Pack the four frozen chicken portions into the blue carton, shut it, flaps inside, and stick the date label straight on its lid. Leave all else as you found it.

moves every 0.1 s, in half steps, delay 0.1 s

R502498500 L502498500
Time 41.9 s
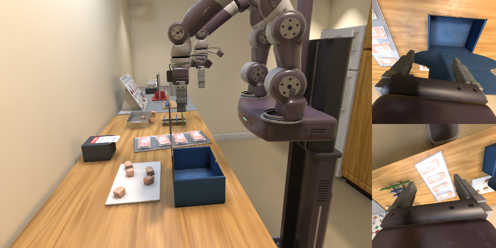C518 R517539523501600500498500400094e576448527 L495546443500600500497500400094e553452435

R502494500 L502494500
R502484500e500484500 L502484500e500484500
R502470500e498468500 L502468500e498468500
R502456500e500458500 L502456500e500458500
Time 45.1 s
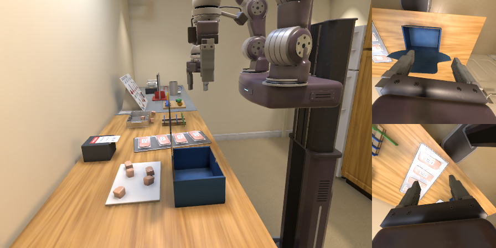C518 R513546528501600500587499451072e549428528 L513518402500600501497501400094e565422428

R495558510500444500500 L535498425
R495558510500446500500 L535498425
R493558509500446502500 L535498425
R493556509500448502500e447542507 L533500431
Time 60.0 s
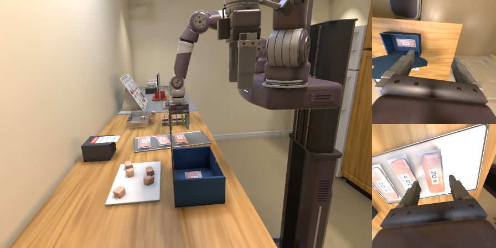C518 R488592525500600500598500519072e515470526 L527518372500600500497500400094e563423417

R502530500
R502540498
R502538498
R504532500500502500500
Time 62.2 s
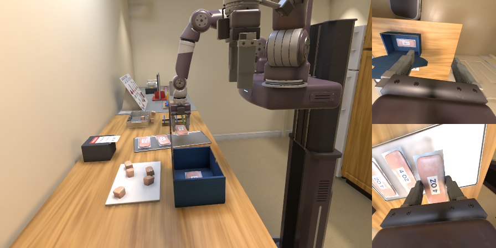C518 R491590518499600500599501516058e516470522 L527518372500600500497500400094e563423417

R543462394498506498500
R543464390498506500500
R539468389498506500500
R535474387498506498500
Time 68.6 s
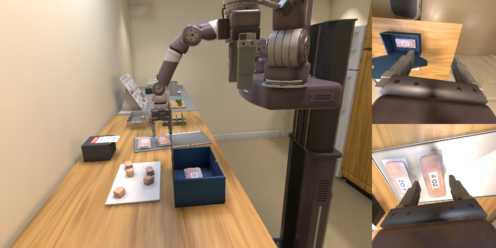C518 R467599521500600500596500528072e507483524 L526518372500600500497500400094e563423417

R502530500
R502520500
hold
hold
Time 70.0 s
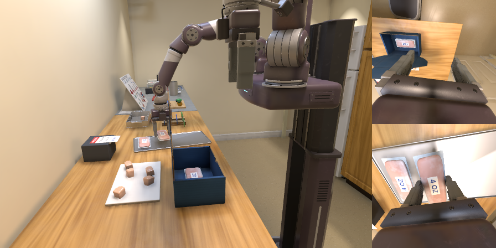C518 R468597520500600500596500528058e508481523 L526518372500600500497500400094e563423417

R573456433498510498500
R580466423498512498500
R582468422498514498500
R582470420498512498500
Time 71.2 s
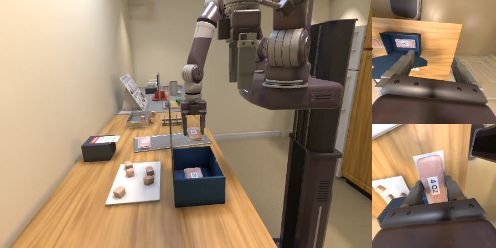C518 R506578464500600501600500509058e533461488 L527518372500600500497500400094e563423417

R505500384
R499502385
R495504387
R494506401
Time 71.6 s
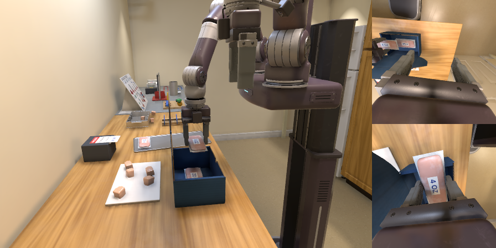C518 R506579439500600501600500509058e535469475 L527518372500600500497500400094e563423417

R493504425
R496502455
hold
R502498498
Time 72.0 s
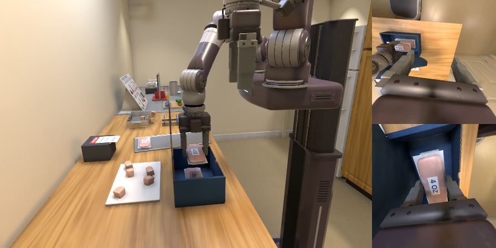C518 R505580422500600500600500510058e536479467 L527518371500600500497500400094e563423418

hold
hold
R500516502
R498542502
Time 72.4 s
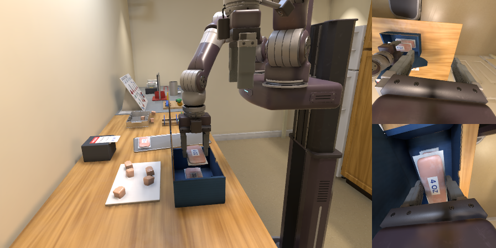C518 R505580422500600500600500510058e536479467 L527518372500600500497500400094e563423418

R498556504
R498558504
R498550504
R500536504
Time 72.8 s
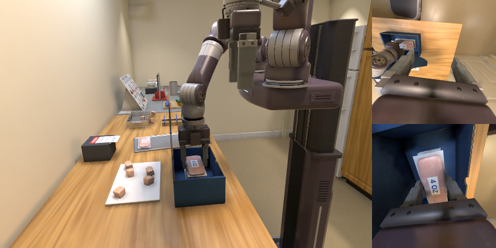C518 R504591422500600500600500510058e534489465 L527518372500600500497500400094e563423418

R502520502
hold
hold
hold
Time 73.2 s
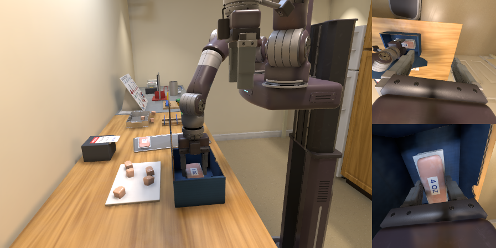C518 R504597422500600500600500510058e534493465 L527518372500600500497500400094e563423418

R502498502
hold
R502498502500500500514
hold
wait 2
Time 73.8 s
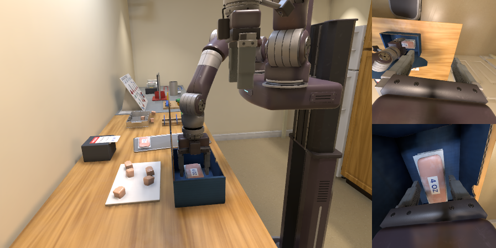C518 R504597422500600500600500510072e534494465 L527518372500600500497500400094e563423418

R502492502
R504464502
R505434507
R510416523
R513416548
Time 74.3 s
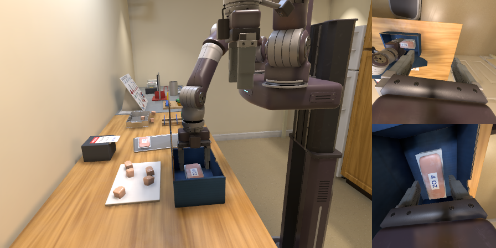C518 R504590422500600500600500510072e534487466 L526518372500600500497500400094e563423417

R514446582
R513480610
R508496621
R502498623
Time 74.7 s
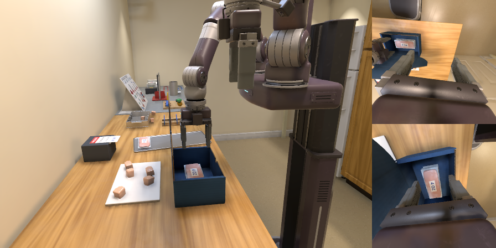C518 R507578438500600499600500510072e535469475 L527518372500600500497500400094e563423417

R496500622
R492502622
R488504621e486484565 Le498500500
R478506620
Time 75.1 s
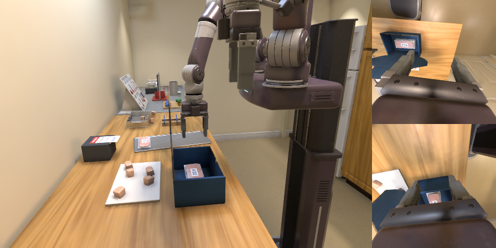C518 R506578464500600499600500510072e532461489 L527518372500600500497500400094e563423417

R459508613
R440512601502498500500
R421518585502496502500
R407522571504496502500
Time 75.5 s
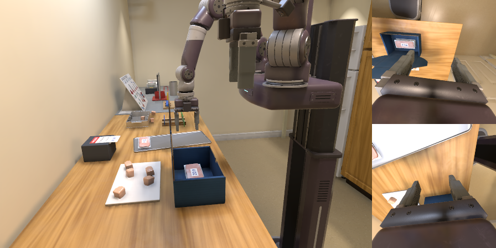C518 R497580488501600499599499510072e526461503 L527518372500600500497500400094e563423417

R399522562504496500500
R396522556502496502500
R396524554502496502500
R396524554502496502500
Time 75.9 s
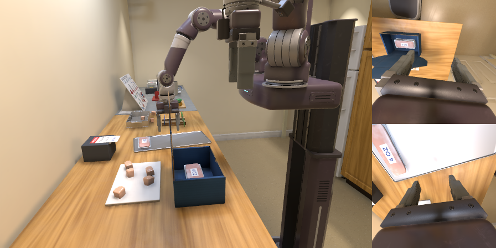C518 R475585501501600499599499513072e514471511 L526518372500600500497500400094e563423417

R398522554500496502500
R404520553500496502500
R423518543502496504500
R445512531
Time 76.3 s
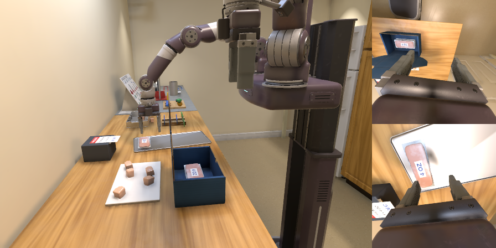C518 R453590512502600499599499517072e504487519 L526518372500600500497500400094e563423417

R472504515
R493500505
hold
hold
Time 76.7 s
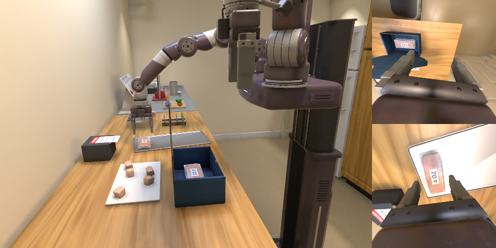C518 R445592515500600500598500518072e501494521 L527518372500600500497500400094e563423417

R502520500
R502540500
R502542500
R502536500
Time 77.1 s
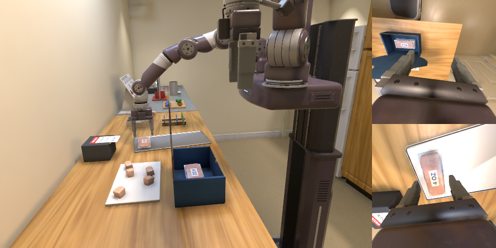C518 R445597515500600500598500518072e501498521 L527518372500600500497500400094e563423417

R502532500
R502526500
R502514500
hold
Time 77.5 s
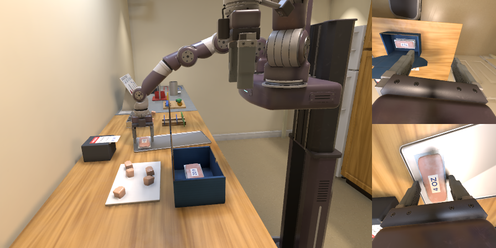C518 R445604515500600500598500518072e501505521 L527518372500600500497500400094e563423417

hold
R502498502
R504500502500500500482
hold
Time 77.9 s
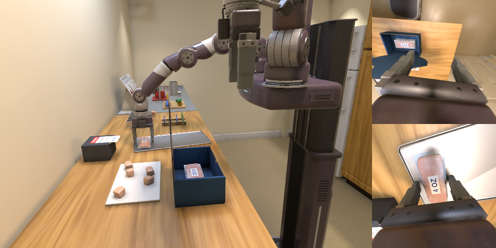C518 R445605515500600500598500518071e501506521 L527518372500600500497500400094e563423417

hold
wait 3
R502492500
R504466500
R510438497
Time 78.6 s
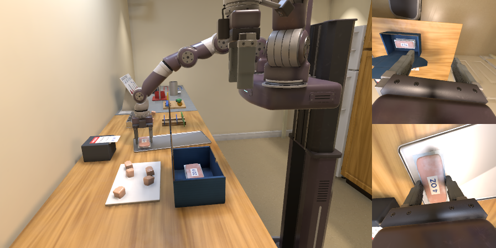C518 R445604515500600500598500518058e501505521 L526518372500600500497500400094e563423417

R538428484498502500500
R569436469498504498500
R593452457500504498500
R607464450500504498500
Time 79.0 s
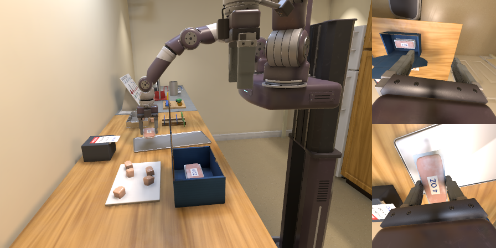C518 R455590510499600500599501516058e504487518 L527518372500600500497500400094e563423417

R614470445500504498500
R616472445500504498500
R616474447498504498500
R614474445498504498500
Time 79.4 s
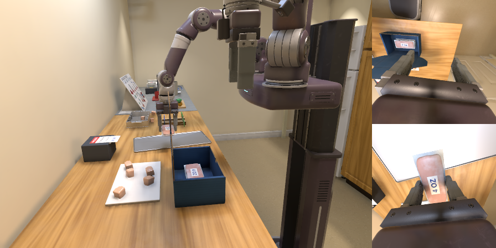C518 R480584498499600500599501513058e515470510 L527518372500600500497500400094e563423417

R605474432498504498500
R593476417498504498500
R570484400
R547488386
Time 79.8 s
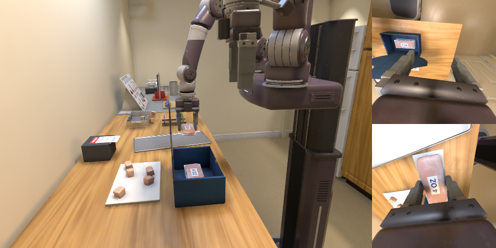C518 R501579482499600500600501509058e528460500 L527518372500600500497500400094e563423417

R530492376498500498500
R518496373
R510498372
R504498374
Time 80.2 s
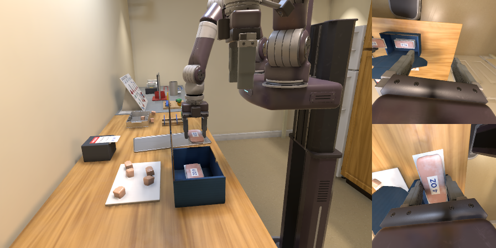C518 R507578452500600501600500509058e535465482 L527518372500600500497500400094e563423417

R500502375
R494504379
R492504401
R495504427
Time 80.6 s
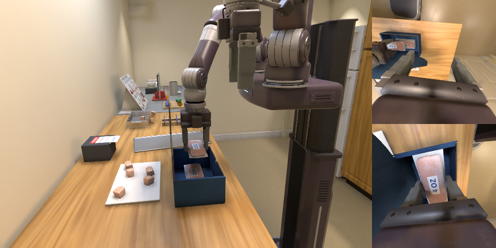C518 R506579429500600501600500509058e536474472 L527518372500600500497500400094e563423417

R498502462
R499498488
hold
hold
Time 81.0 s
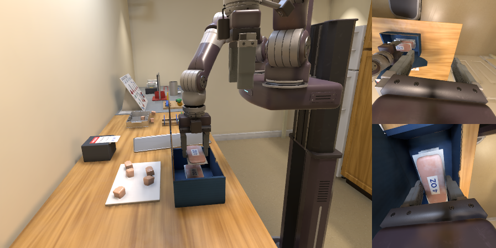C518 R505580422500600500600500509058e536480467 L527518372500600500497500400094e563423418

R500520502
R498542502
R496546502
R496540502
